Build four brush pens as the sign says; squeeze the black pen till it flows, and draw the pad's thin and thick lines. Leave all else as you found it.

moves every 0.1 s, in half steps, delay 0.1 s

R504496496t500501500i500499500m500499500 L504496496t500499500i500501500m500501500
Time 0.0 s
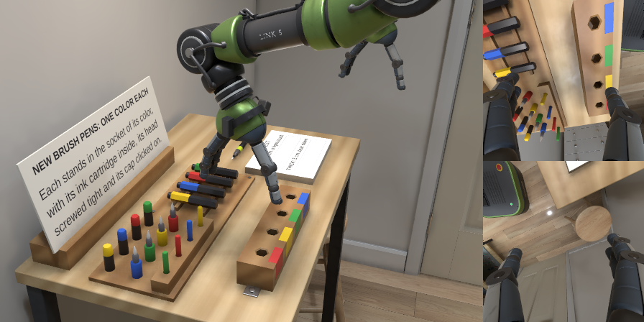C528 R578611571500600500420500561126t500425646i512574647m488574647e627525529 L500620459500600500580500439126t500575645i512426647m488426647e554527430

R502496496502504500500t500509500i500491500m500491500 L504496498500496502500t500491500i500509500m500509500
R498498496504508502500t500512500i500488500m500488500 L502496502499492506500t500488500i500512500m500512500
R494498497508518505500t500511499i500489499m500489499 L499498506501484510500t500489500i500511500m500511500
R490498495511526507500t500510499i500490499m500490499 L495498512501474516500t500489500i500511500m500511500
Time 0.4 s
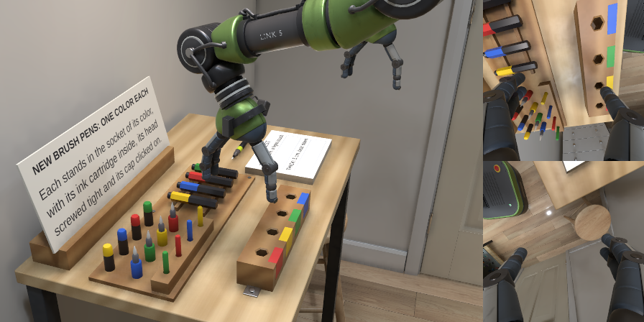C528 R577611571499600502424498565108t500437646i512562647m488562647e628526528 L499620460497600500582502443108t500564646i512438647m488438647e555528430

R486494495515534507500t500511500i500489500m500489500 L491500515502466518500t500489500i500511500m500511500
R487494491517538508500t500512500i500488500m500488500 L490500517502464520500t500489500i500511500m500511500
R487492489515542509500t500512500i500488500m500488500 L490498517502462520500t500489500i500511500m500511500
R487494487513542509500t500512500i500488500m500488500 L492498517502460520500t500489500i500511500m500511500
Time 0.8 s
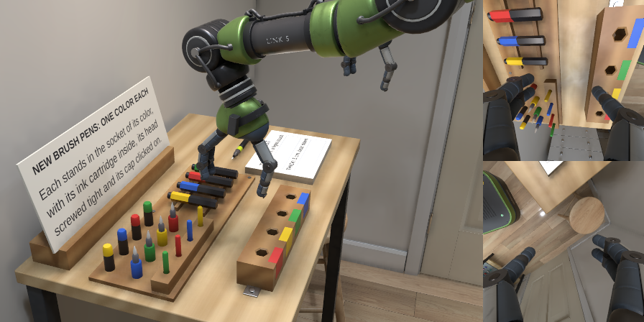C528 R574611570497599511438489578084t500449645i512550647m488550647e631532525 L497621463487599499591512460085t500552646i512449647m488449647e558531429

R489494485511542509500t500512500i500488500m500488500 L495496516502460520500t500489500i500511500m500511500
R491494483509542507500t500512500i500488500m500488500 L497494514504460518500t500489500i500511500m500511500
R496494480507544507500t500512500i500488500m500488500 L503494514505460516500t500489500i500512500m500512500
R496494478505544509500t500512500i500488500m500488500 L505492512507458515500t500488500i500512500m500512500
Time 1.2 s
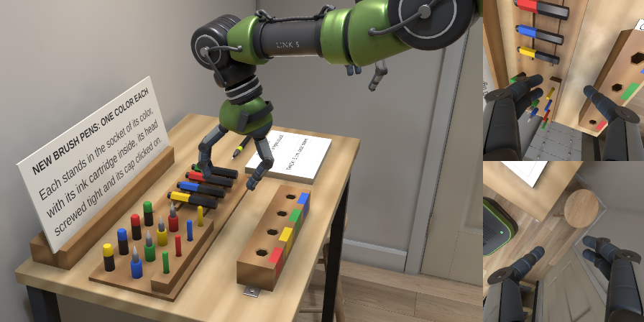C528 R572610567496598520465480591051t500465646i512534647m488534647e636539519 L495620466475597495596524487055t500537646i512464647m488464647e564537427

R499496472503544508500t500512500i500488500m500488500 L509490511507458513500t500488500i500512500m500512500
R501496468501544508500t500503499i500497499m500497499 L513488509507458511500t500487500i500513500m500513500
R503496466499544508500t500512497i500491498m500491498 L517488510507458509500t500496499i500502499m500502499
R505498462497544506500t500502500i500499500m500499500 L521488510507458507500t500491497i500507498m500507498
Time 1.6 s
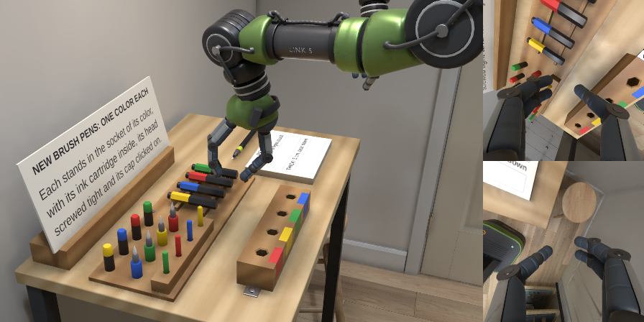C528 R571609562497597522493478597031t500476645i512524646m488524646e641544514 L497618468470595491594531514029t500523646i512477647m488477647e569542425

R506500458495544506500t500510498i500492499m500492499 L525486508508458505500t500495500i500505500m500505500
R506500456493544505500t500499501i500499501m500499501 L529484509510458505500i500504501m500504501
R508500453491544507500t500506498i500495499m500495499 L533484509510456503500t500499501i500503501m500503501
R511500449487542507500t500497502i500501501m500501501 L537484507510456501500t500491497i500507498m500507498
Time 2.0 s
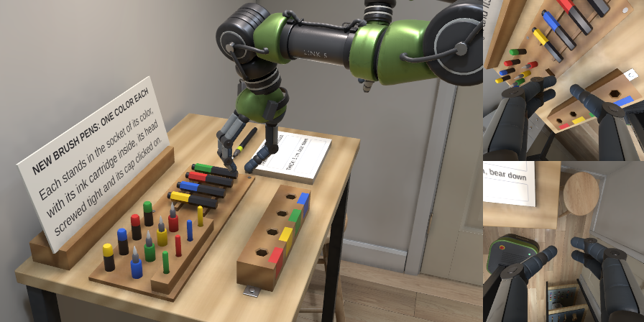C528 R572609555500598520517480597021t500481644i512519646m488519646e645548511 L501616470470595488587533537020t500519646i512481647m488481647e574546423

R511502445486542505500 L539482508510458497500t500499500i500502500m500502500
R511500443484540505500 L543482508512458497500t500502501
R511500441484540505500 L547480508512458495500
R513498439482538504500t500499500 L552480507513458493500i500499500m500499500
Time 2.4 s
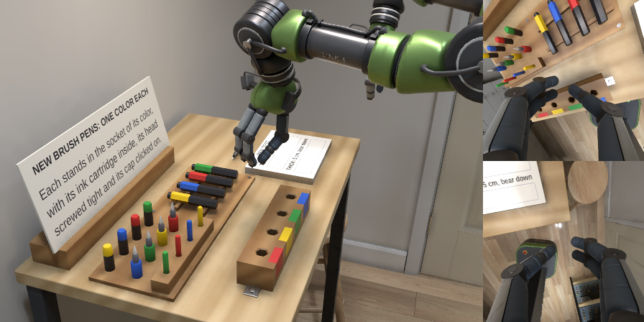C528 R574610544501600509545491589024t500479646i512520647m488520647e653553504 L509613472475596487572527564016t500517646i512484647m488484647e582551418

R513498447484532503500 L556476507513460489500
R510498459486524503500 L559474509515460487500
R506498474492516501500 L563472510515460485500
R503498488496508502500 L565470510515462485500
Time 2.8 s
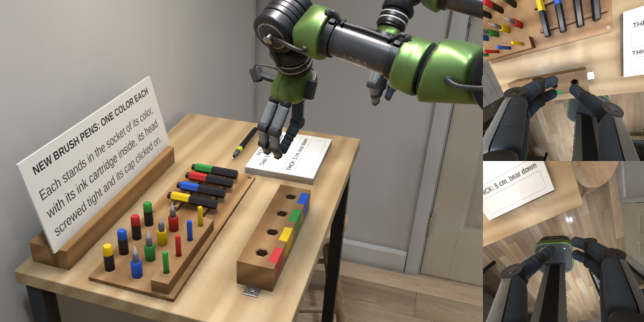C528 R576609536500600501560499580024t500479646i512520647m488520647e657556500 L520609474485598491554516582018t500518646i512483647m488483647e589555414

L566470508516464483500
L566470508514464483500
L558474507511470485500
L546478506509478489500
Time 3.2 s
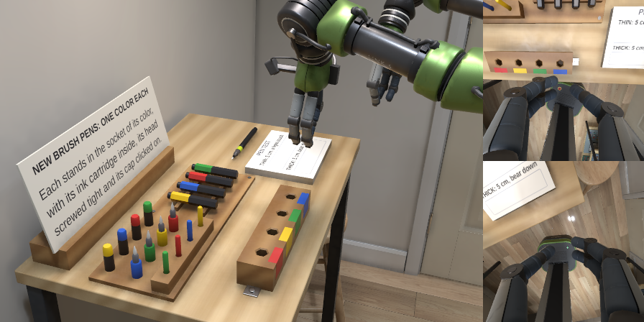C528 R576609535500600500561500579024t500478646i512520647m488520647e658556500 L532603476496600497536504593018t500518646i512483647m488483647e596558409

L528486502507486493500
L514492501
hold
hold
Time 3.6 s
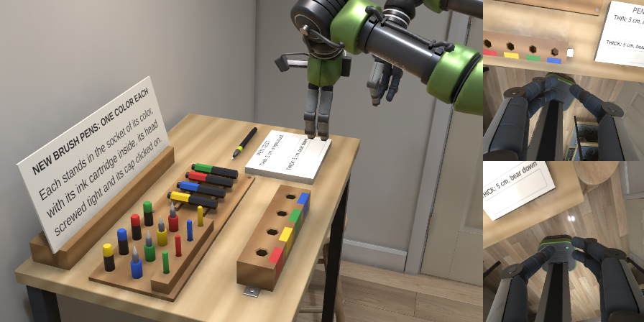C528 R576609535500600500561500579024t500478646i512520647m488520647e658556500 L535602476500600500530500595018t500518646i512483647m488483647e598559408

hold
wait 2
R504498498 L502498496
hold
hold
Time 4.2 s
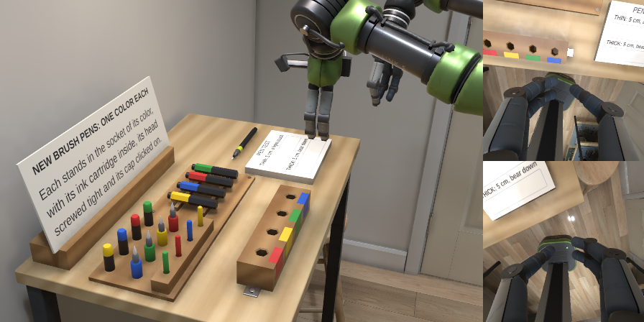C528 R576609535500600500561500579024t500478646i512520647m488520647e658556500 L535602476500600500530500595018t500518646i512483647m488483647e599559408

hold
B501501501
B506504506
B516511515
B527519526
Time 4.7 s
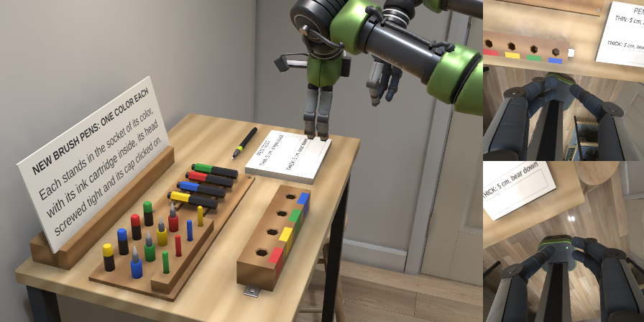C528 R573609534499600500560501580025t500478646i512520647m488520647e652556500 L533601474499600500529500596018t500518646i512483647m488483647e595559407

R490502497 B535526535
B542531541
L492504495 B546535545
B548537548
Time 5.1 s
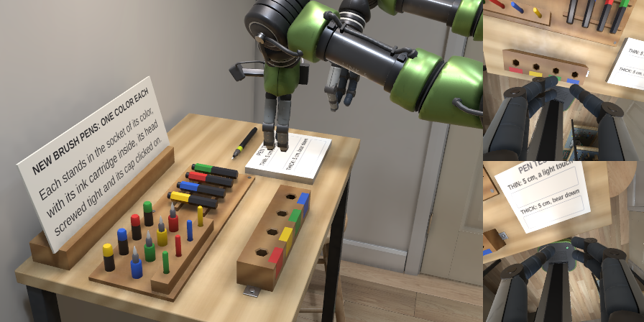C528 R541609523500600500551500586025t500478646i512520647m488520647e622556497 L508602459500600500518500598018t500518646i512483647m488483647e576559398

B547536547
B544533544
B539529539
B532523532
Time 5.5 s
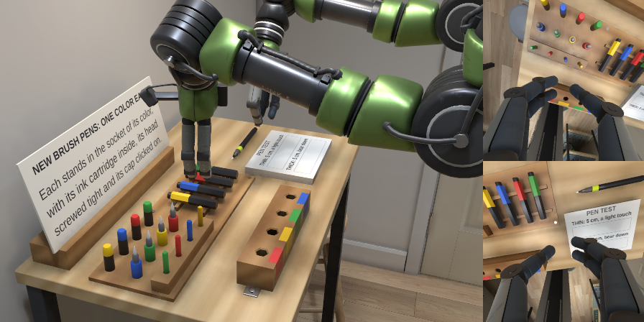C528 R503609504500600500538500592025t500478646i512520647m488520647e589556490 L479602436500600500504500600018t500518646i512483647m488483647e557559385

B523517523
B512509513
hold
hold
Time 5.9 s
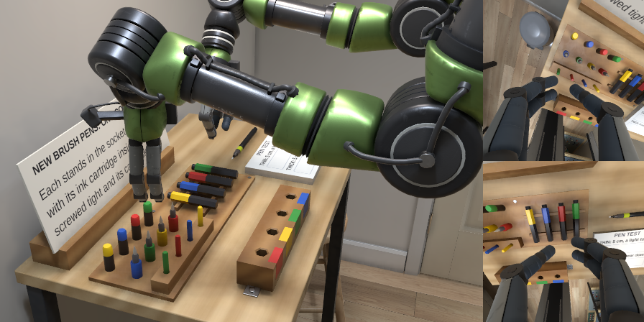C528 R487610493500600500532500595025t500478646i512520647m488520647e578556486 L468602424500600500498500600018t500518646i512483647m488483647e551559380

hold
hold
hold
hold
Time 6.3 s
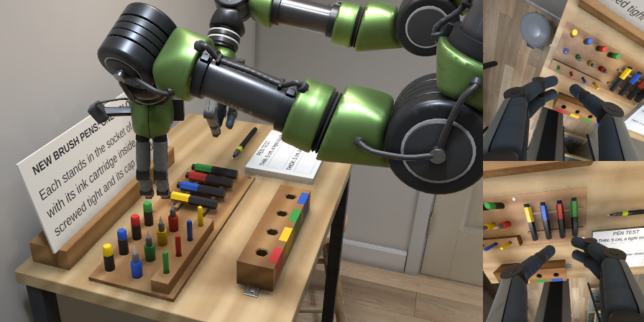C528 R490609495500600500532500595025t500478646i512520647m488520647e578556487 L470601425500600500498500600018t500518646i512483647m488483647e551559381

hold
hold
hold
hold
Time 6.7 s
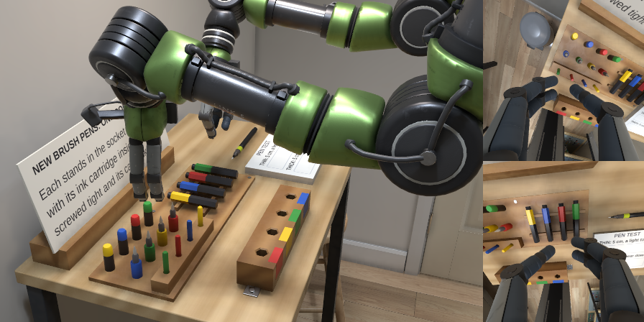C528 R488609494500600500532500595025t500478646i512520647m488520647e577556487 L468602425500600500498500600018t500518646i512483647m488483647e551559380

hold
hold
hold
hold
